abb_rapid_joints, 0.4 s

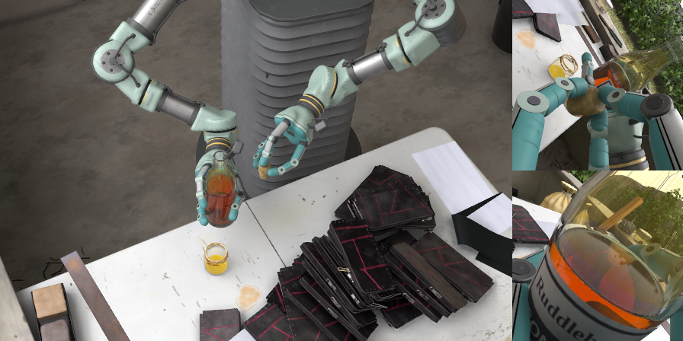R joints 42 55 -80 109 111 93 -8, 583 -375 128, 95 -32 0, -32 -95 0, 58, tips 0 -39 153, 30 21 147, -30 20 148. L joints 89 -2 -124 98 -5 -56 -50, 524 -244 174, 57 -79 -23, 1 -27 96, 17, tips 0 9 146, 18 -9 149, -18 -9 149. Torso joints 324. Camera 1498 -612 1491, -58 21 -79, 30 95 3
T_ROB_R: MoveAbsJ [41.8,55.4,-80.3,109.3,111.1,92.7,-8.2], vmax, fine, tool0;
T_ROB_R: g_MoveTo 58.3;
T_ROB_R: Set_thumb [0.0,-39.1,153.1];
T_ROB_R: Set_index [29.9,20.6,147.2];
T_ROB_R: Set_middle [-30.0,20.1,147.7];
T_ROB_L: MoveAbsJ [88.9,-2.3,-123.7,97.6,-4.8,-56.1,-50.2], vmax, fine, tool0;
T_ROB_L: g_MoveTo 17.4;
T_ROB_L: Set_thumb [0.0,9.4,146.2];
T_ROB_L: Set_index [18.1,-9.1,149.2];
T_ROB_L: Set_middle [-18.4,-8.5,148.8];
Set_torso [323.7];

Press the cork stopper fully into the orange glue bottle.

T_ROB_R: MoveAbsJ [41.8,55.5,-80.2,109.6,111.6,92.7,-8.4], vmax, fine, tool0;
T_ROB_R: g_MoveTo 43.1;
T_ROB_R: Set_thumb [0.0,-19.9,151.0];
T_ROB_R: Set_index [21.7,9.5,146.1];
T_ROB_R: Set_middle [-21.3,9.1,146.3];
T_ROB_L: MoveAbsJ [104.2,0.2,-121.5,96.2,-20.3,-30.5,-52.9], vmax, fine, tool0;
T_ROB_L: g_MoveTo 2.4;
T_ROB_L: Set_thumb [0.0,6.9,145.1];
T_ROB_L: Set_index [9.5,-7.2,146.5];
T_ROB_L: Set_middle [-10.2,-5.8,146.5];
Set_torso [326.1];
